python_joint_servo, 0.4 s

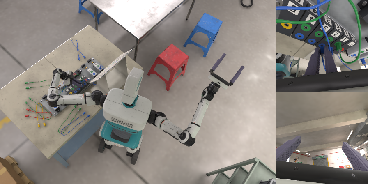R joints 38 144 -17 104 -16 -25 -14, 382 -534 861, 74 -25 62, -13 -96 -23, 128. L joints 89 118 -107 96 127 -77 -99, 233 498 91, 20 -58 -79, 93 37 -4, 14. Torso joints 388. Base. Camera -581 -115 1995, 44 5 -90, 31 -94 10
right.servo_j([0.667, 2.515, -0.302, 1.808, -0.271, -0.429, -0.244])
right.gripper.move(0.128)
left.servo_j([1.551, 2.053, -1.865, 1.681, 2.218, -1.351, -1.724])
left.gripper.move(0.014)
torso.move(0.388)
base.move(0.000, 0.000, 0.000)

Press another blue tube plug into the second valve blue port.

right.servo_j([0.664, 2.519, -0.300, 1.808, -0.268, -0.431, -0.244])
left.servo_j([1.548, 2.040, -1.885, 1.670, 2.215, -1.338, -1.731])
left.gripper.move(0.000)
